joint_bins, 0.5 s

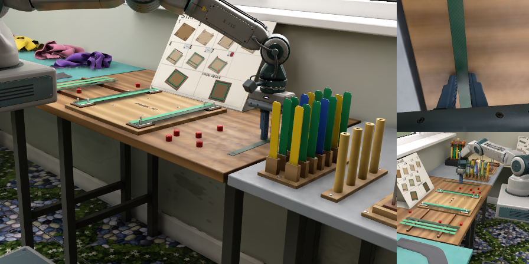R joints 42 80 -23 41 25 62 -56, 521 -533 12, 0 0 -100, 3 100 0, 18. Torso joints 525. Base. Camera -549 -1202 422, 73 62 -31, 65 -76 3

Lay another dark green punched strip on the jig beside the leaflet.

115 96 122 170 132 122 102 0 128 128 128 128
